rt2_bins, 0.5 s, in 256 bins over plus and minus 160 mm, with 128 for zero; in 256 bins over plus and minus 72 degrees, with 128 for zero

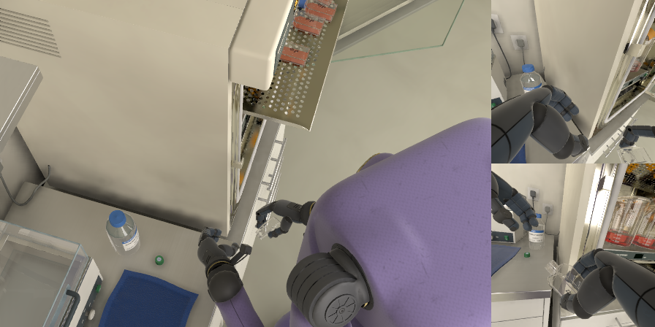R 329 161 997, 0 56 -83, 95 27 18, 19, tips 17 22 105, 26 57 106, 7 57 106. L 319 288 1077, 26 -61 -75, -87 -49 9, 36, tips 17 -15 105, 26 -66 106, 7 -66 106. Camera -178 545 2505, 41 -25 -88, -47 -88 3

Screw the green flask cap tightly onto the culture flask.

0 128 128 128 128 128 128 240 128 128 128 128 128 128 128 128 128 153 194 126 146 164 164 142 128 128 128 128 128 128 128 128 128
